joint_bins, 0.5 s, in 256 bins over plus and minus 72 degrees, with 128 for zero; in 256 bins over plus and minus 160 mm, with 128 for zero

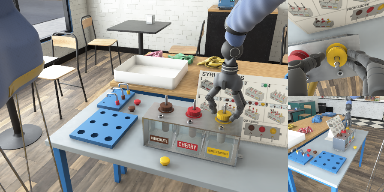R joints 78 86 -106 100 -62 -6 -146, 510 -726 183, 0 0 -100, -37 -93 0, 58, tips 0 -41 176, 15 40 178, -15 40 178. Torso joints 932. Base. Camera -485 -648 727, 87 23 -44, 24 -97 -2

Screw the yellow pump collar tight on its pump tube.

127 128 129 128 128 128 94 98 128 128 128 128 127 128 128 127 128 128 128 128 128
